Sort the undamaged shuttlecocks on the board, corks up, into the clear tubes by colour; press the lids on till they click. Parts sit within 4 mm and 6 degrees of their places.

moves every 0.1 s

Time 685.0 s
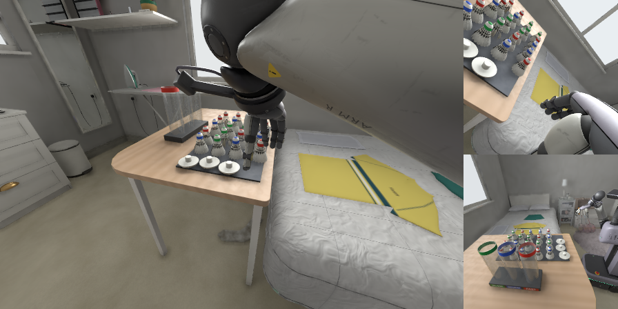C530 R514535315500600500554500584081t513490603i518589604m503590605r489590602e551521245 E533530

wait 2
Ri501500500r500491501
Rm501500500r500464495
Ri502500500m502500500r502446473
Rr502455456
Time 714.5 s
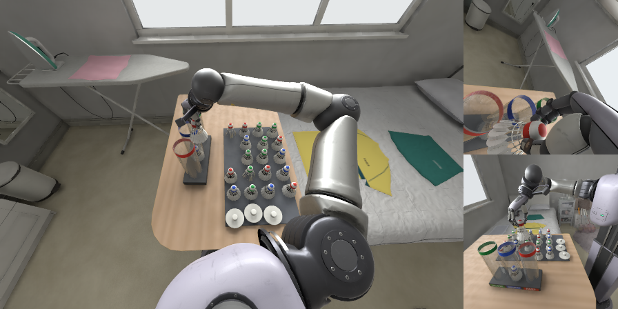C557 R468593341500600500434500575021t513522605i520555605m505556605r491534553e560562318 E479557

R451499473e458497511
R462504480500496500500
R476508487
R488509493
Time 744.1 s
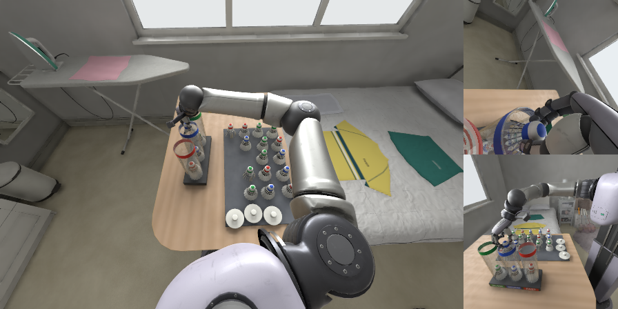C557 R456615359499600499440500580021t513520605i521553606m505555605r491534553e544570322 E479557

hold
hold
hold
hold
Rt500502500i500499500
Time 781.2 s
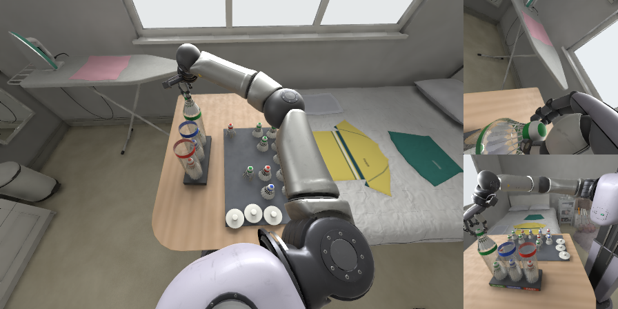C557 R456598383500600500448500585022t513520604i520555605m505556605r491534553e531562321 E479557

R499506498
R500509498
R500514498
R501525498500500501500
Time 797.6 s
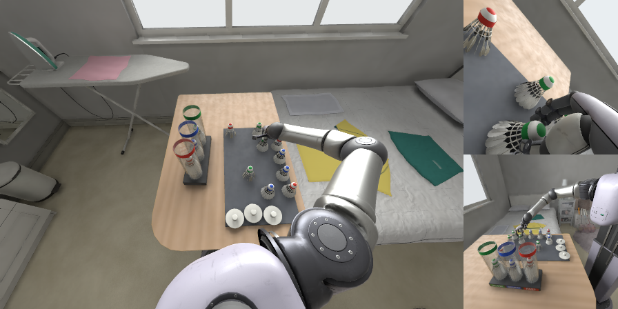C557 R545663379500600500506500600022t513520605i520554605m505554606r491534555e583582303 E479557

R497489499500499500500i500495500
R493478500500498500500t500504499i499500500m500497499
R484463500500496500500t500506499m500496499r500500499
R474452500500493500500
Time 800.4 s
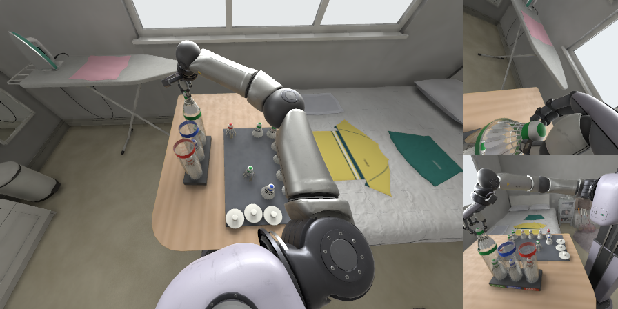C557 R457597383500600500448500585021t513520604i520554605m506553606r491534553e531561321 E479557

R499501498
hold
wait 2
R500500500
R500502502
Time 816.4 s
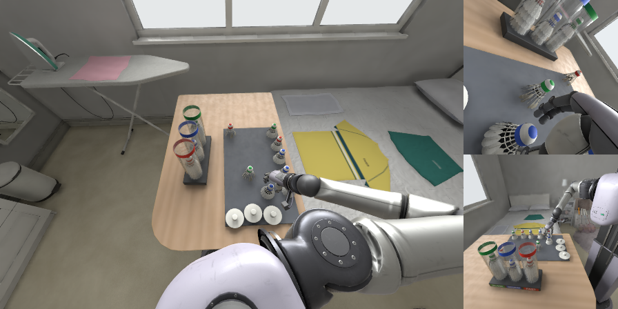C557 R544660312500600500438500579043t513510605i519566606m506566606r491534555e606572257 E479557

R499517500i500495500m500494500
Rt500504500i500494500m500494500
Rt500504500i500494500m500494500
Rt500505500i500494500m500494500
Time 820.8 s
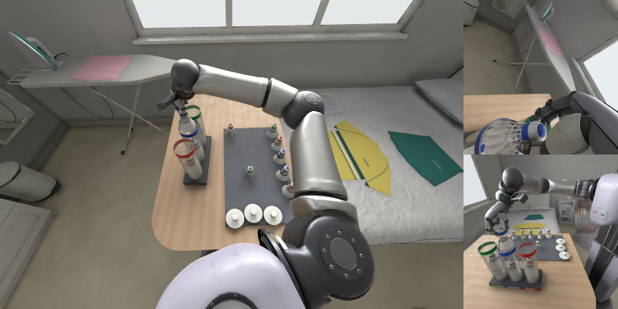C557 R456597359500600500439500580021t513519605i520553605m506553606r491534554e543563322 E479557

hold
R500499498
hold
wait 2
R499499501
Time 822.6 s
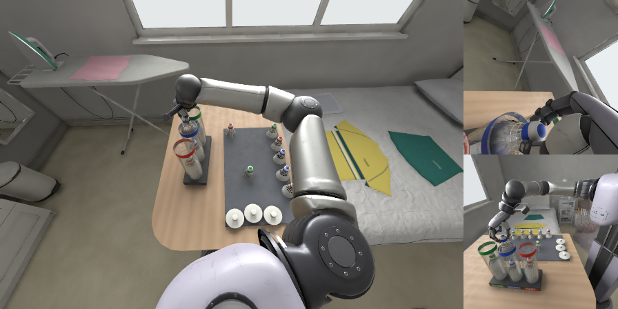C557 R456608359501600502439499580021t513519605i520553605m506553606r491534554e544567322 E479557

R499536497502500499500
R499525497
hold
hold
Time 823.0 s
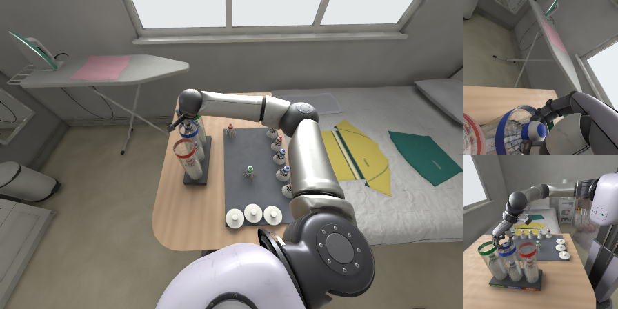C557 R456616359502600503439499580021t513519605i520553605m506553606r491534554e544571322 E479557

hold
hold
hold
Rt501502500i500499500m500498500
R499497499t501500500i500499500m500499500
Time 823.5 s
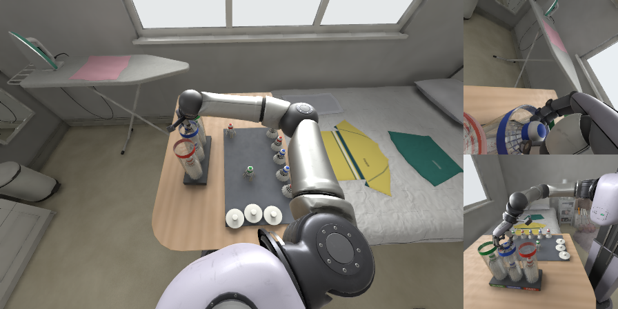C557 R456616359502600503439499580022t513519605i520554605m506553606r491534554e544572322 E479557

R499495499t500498500i500502500m500502500
R501493499t499497500i500503500m500503500
R508489499t499496500i500505500m500505500
R518486499500501501500t500493500i500509500m500511500
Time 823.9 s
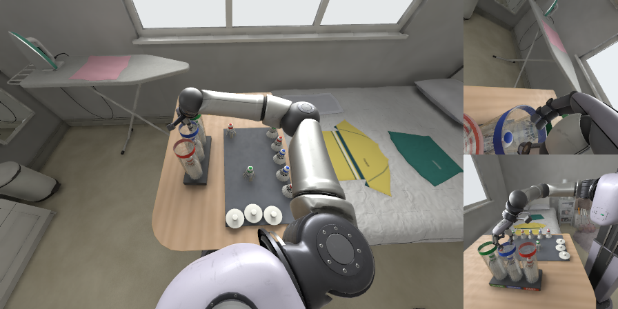C557 R457614359502600503439499580029t513515605i520557606m506557606r491534554e544571322 E479557

R535487499499505501500t500489500i500515500m500515499r500500501
R551490499498509501500t500493500i500512500
R563497499498512501500r500500502
R569503499498514501500e557504481
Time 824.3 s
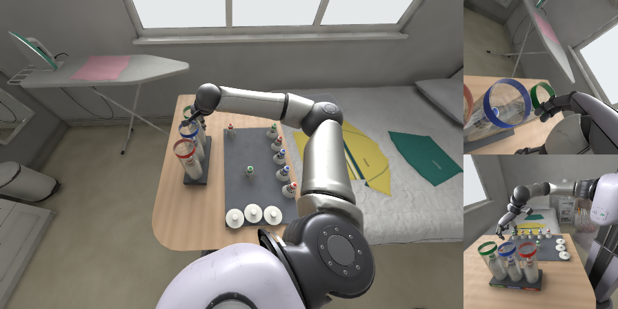C557 R473611359500600502447499585050t513508605i520570606m506570605r491534555e556569320 E479557

R571509498498515500500m499501500
R571513498499516500500
R570517498499516500500
R569520498499516500500
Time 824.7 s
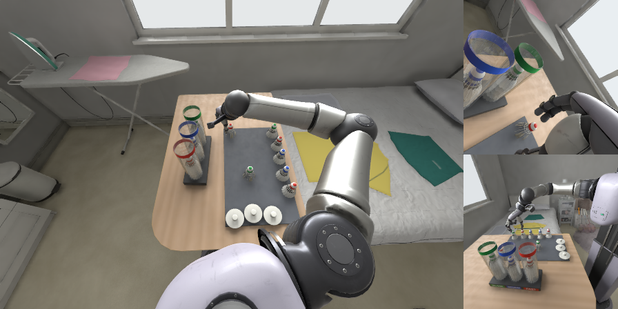C557 R495616359500600500462500593051t512507605i520570606m505571605r491534556e573571312 E479557

R569523498499516500500
R568524499500516500500
R567526499500516499500
R566527499500516499500
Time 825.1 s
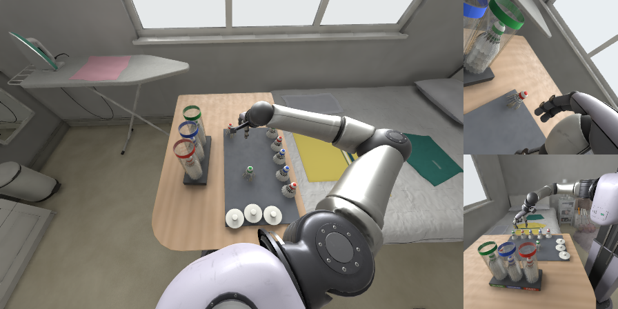C557 R516624359500600500479500598051t512507605i520570606m505571605r491534556e587572301 E479557

R565530499500516499500
R565531499500516500500
R564533499500516500500
R564535499500516500500
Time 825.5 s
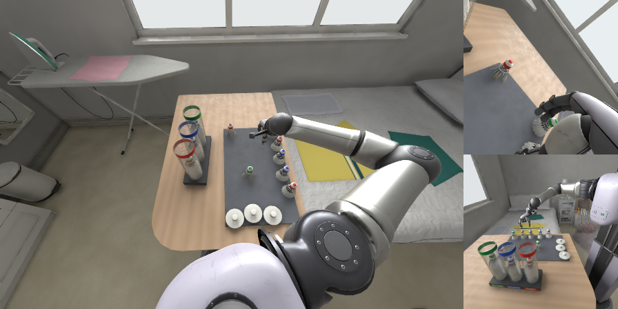C557 R537634359500600500496500600051t512507605i520570606m505571605r491534556e595573291 E479557

R562536499500516500500
R561538499500516499500
R557538499500515499500
R551538499500514499500
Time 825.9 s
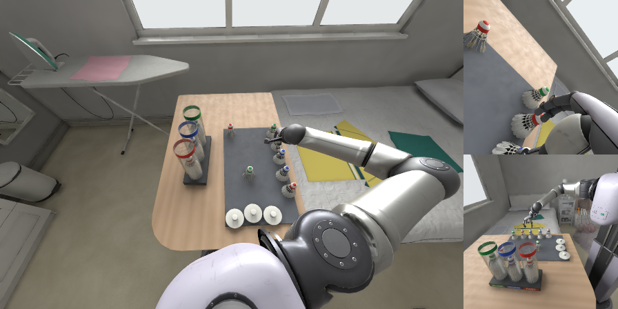C557 R556646359500600500513500599051t512507605i520570606m505571605r491534556e599574284 E479557

R540533499500510500500
R528526499500506500500
R516516499
R507508499
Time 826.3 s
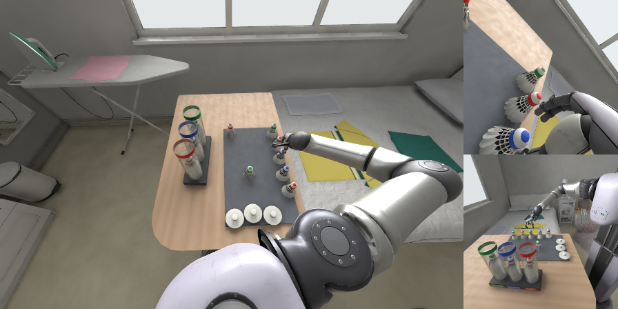C557 R565654359500600500520500598051t512507605i520570606m505571605r491534556e600574282 E479557

hold
hold
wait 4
R498499501
hold
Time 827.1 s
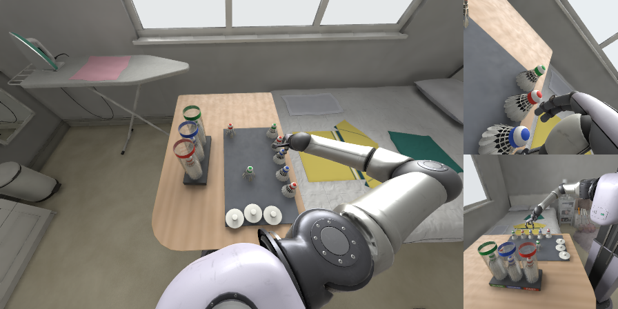C557 R565654359500600500520500598051t512507605i520570606m505571605r491534556e600574282 E479557

hold
hold
hold
R500510499t500503500i500496500m500496500
R500519499t500504500i500495500m500495500
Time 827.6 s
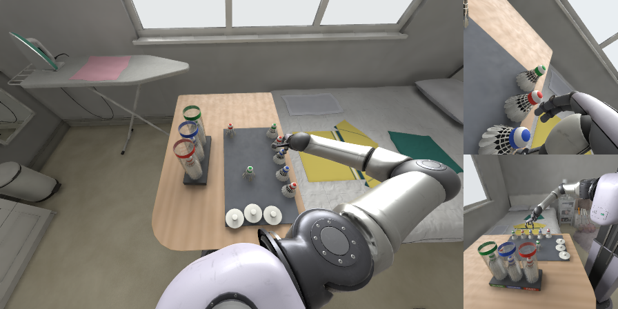C557 R565655359500600500520500598048t513508605i520569606m505569605r491534556e600575283 E479557

R500525499m500495500
R500524500t500504500i500495500m500495500
R500517499t500504500i500495500m500495500
Rt500504500i500494500m500495500
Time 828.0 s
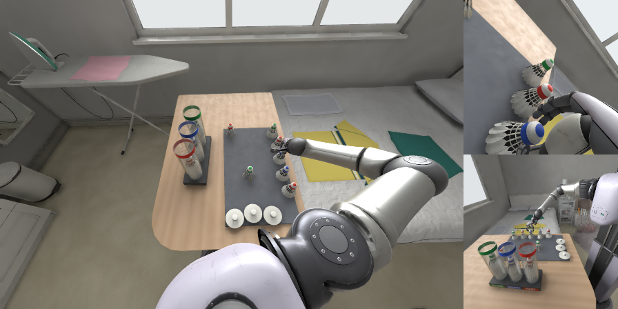C557 R565662359500600500520500598037t513513605i520563606m505563605r491534556e598576286 E479557

R499503499t500504500i500494500m500495500
Rt500505500i500494500m500495500
Rt500505500i500494500m500495500
Rt500506500i500494500m500495500
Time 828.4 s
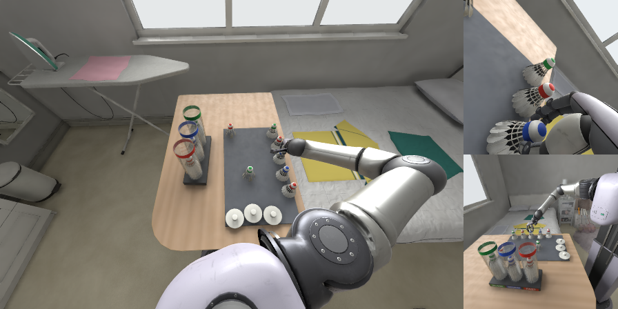C557 R565663359500600500520500598026t513518605i520555606m505557605r491534556e598576286 E479557

Rt500506500i500494500m500495500
R498497500t500506500i500494500m500495500
R494489499t500501500i500499500m500495500
R488479499500498500500t500504499i499497499m500499499r500500499
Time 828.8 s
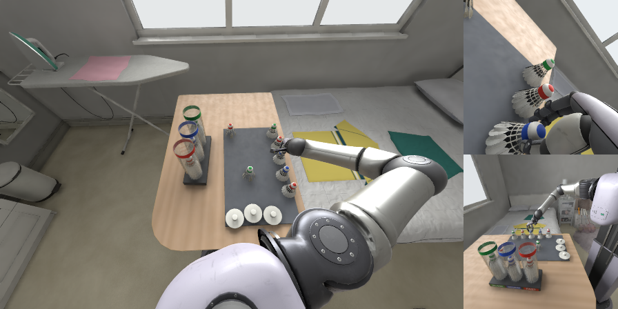C557 R564662359500600500520500598021t513519605i520553606m505553606r491534556e598576286 E479557

R478465500500495500500
R468455500500491500500r500500498
R458449500500488500500i500498499
R452447499500486500500
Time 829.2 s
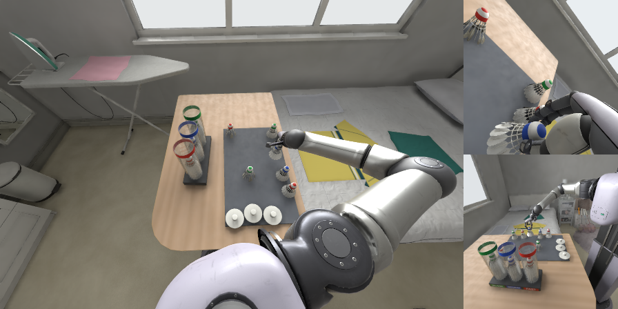C557 R555648359500600500511500599021t512520605i520553606m505554605r491534554e599574284 E479557

R449447499500485500500
R447447499500485500500
R445449499500485500500
R444450499500485500500
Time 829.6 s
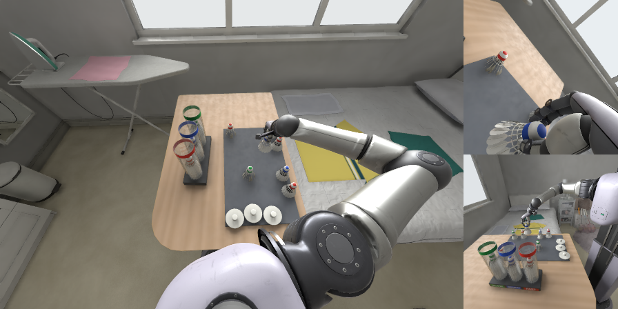C557 R538632359500600500495500600021t512520605i520553606m505555605r491534554e597573287 E479557

R443451499500486500500
R442453499500486500500
R440454499500486500500
R439456499500485499500e473498534
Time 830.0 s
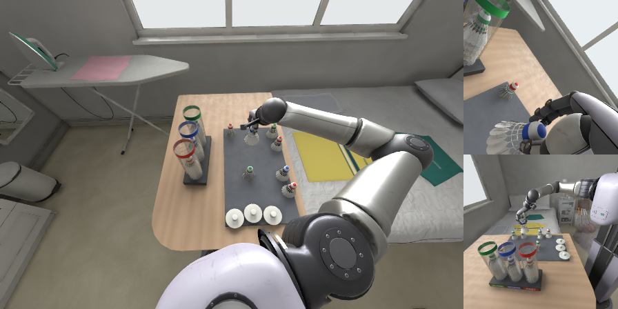C557 R520618359500600500479500598021t512520605i520553606m505555605r491534554e591570296 E479557

R438457499500485500500e468497534
R437460499500485500500e465498534
R436461499500486500500
R434464498500486500500
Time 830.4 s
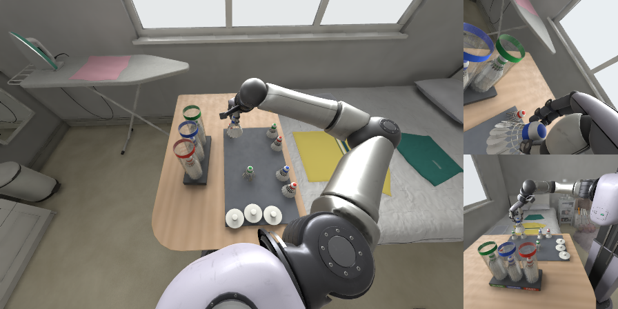C557 R504606359500600500466500594021t512520605i520553606m505555605r491534554e581568307 E479557

R433467498500486500500
R431470498500485500500
R430475498500485500500
R429480499500485501500e444491522
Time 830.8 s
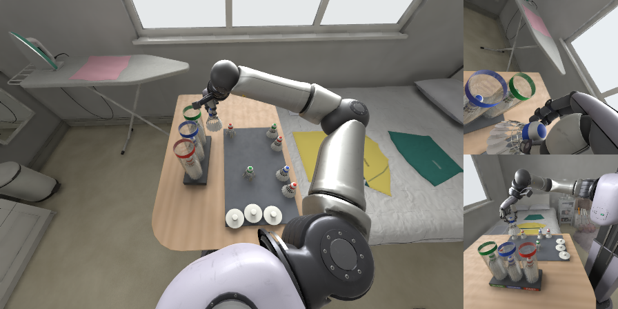C557 R480596359501600499450501587021t512520605i520553606m505555605r491534554e565564316 E479557

R430488499500487501500e444494518
R434495499501489501500e447499514
R446502498501493500500
R459505498501496500500
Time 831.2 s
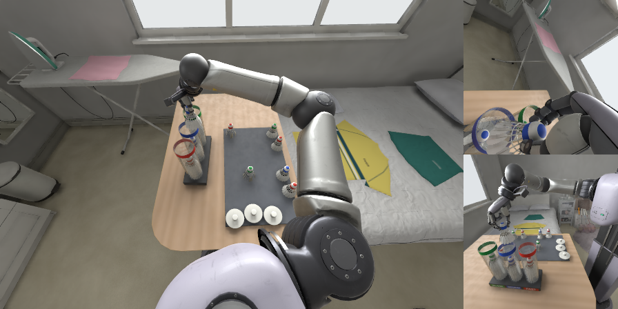C557 R461594359500600500440501580021t512520605i520553606m505555605r491534554e549562321 E479557

R475507498
R488508498
R496506499
hold
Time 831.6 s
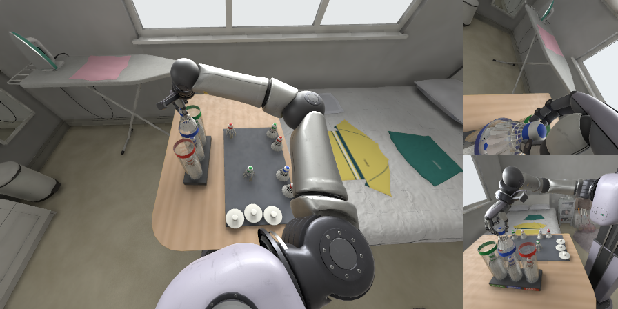C557 R456597359500600500440500580021t512520605i520553606m505555605r491534554e543563321 E479557

R499501499
hold
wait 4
R500499498
R500499497
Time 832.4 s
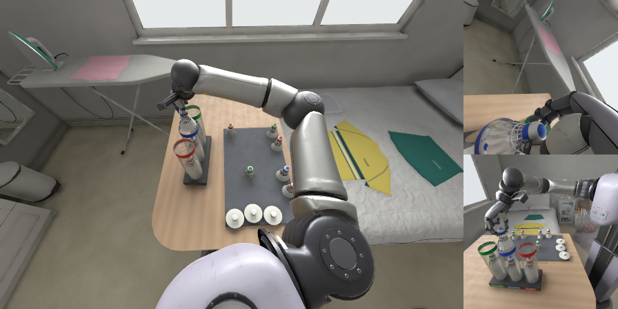C557 R456597359500600500440500580021t512520605i520553606m505555605r491534554e543563322 E479557

hold
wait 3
R499500499
R498502499
R498504499
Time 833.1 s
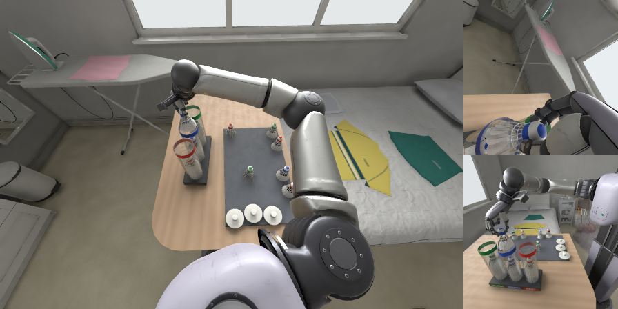C557 R456597359500600500440500580021t512520605i520553606m505555605r491534554e543563322 E479557

R498505499
R499505499
R499506499
R499510499
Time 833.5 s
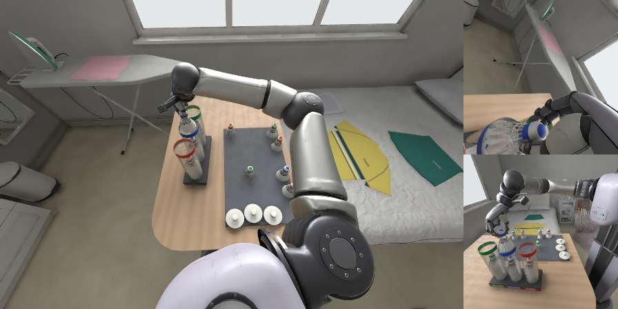C557 R456599359500600500440500580021t512520605i520553606m505555605r491534554e543564322 E479557

R500515499
R500526499
R500535499499500500500
R499539499
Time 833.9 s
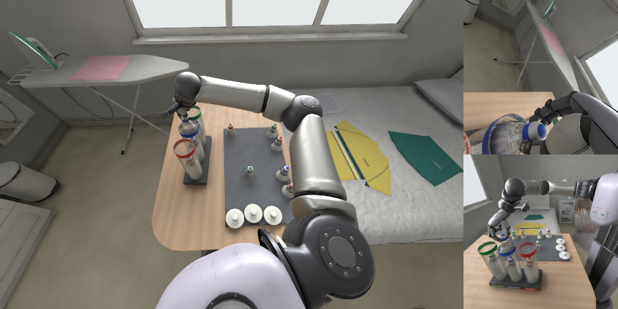C557 R456606359500600500440500580021t512520605i520553606m505555605r491534554e544567322 E479557

R499536499e501518501
R499525498
hold
hold
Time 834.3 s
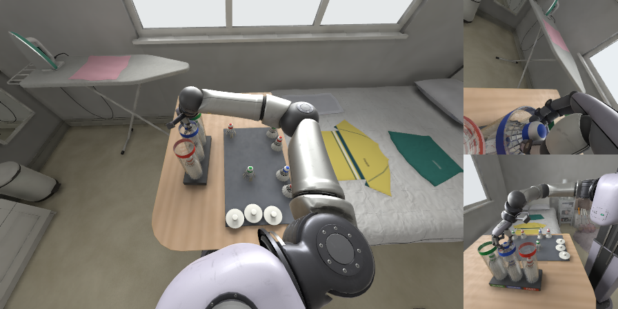C557 R456615359500600499440501580021t512520605i520553606m505555605r491534554e544571322 E479557

hold
R500500499
hold
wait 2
R499498499t501502500i500499500
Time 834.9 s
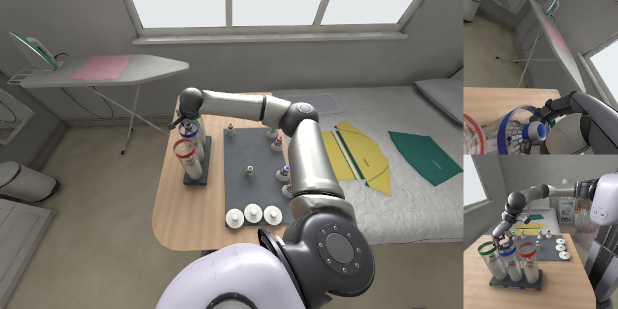C557 R456616359500600499440501580021t512520605i520553606m505555605r491534554e544571322 E479557

R499497499t499500500i500499500m500499500
R499495499t500498500i500502500m500502500
R500493499t500497500i500503500m500503500
R507489500t500496500i500505500m500505500
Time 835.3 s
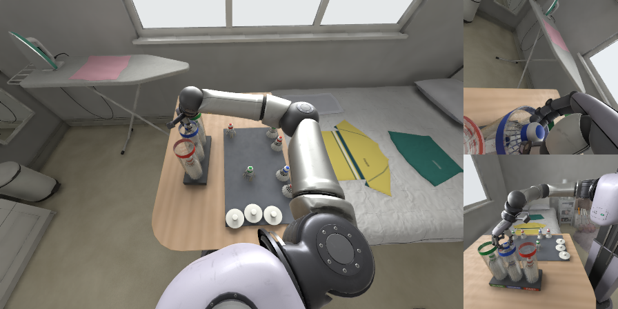C557 R456615359500600499440501580025t512518605i521555606m505557605r491534554e544571322 E479557

R517485502t500493500i500510500m500508500
R535487505501504500500t500489499i500515499m500513500r500500501
R551492508501508500500t500492499m500511500
R562501510500512500500i499508500r500500502e548503488
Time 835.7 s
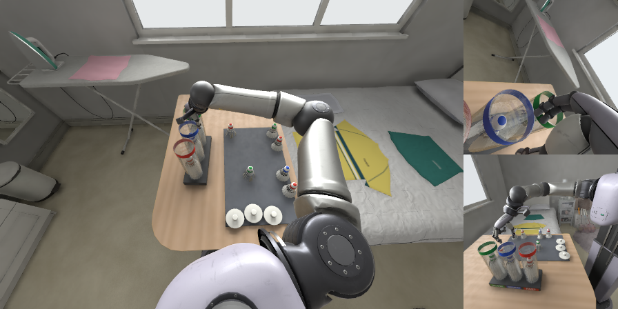C557 R467611361500600500444500583048t512508604i521569605m505569605r491534554e551569321 E479557

R567508511500514500500e551506484
R569514512500515500500e550507481
R569517512500515500500e547507478
R569520512500516499500e544506477
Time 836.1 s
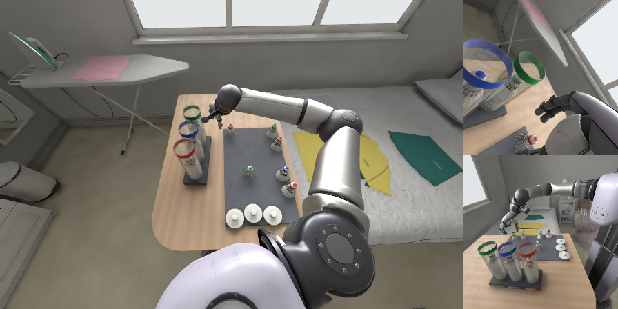C557 R488616365499600500457500590050t512507604i520571606m505570605r491534556e567571315 E479557

R568522512500516499500e540508476
R567524512500516499500
R567526512500515500500
R567527511500515500500
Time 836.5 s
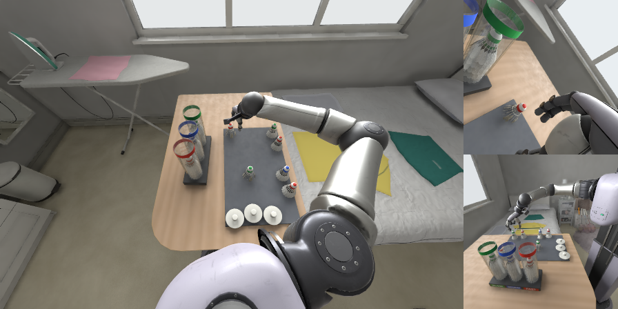C557 R510623369500600500473500596051t512507604i520571606m505570605r491534556e579573308 E479557

R566528511500515500500
R566529511500516499500
R565530512500516499500
R565531512500516499500
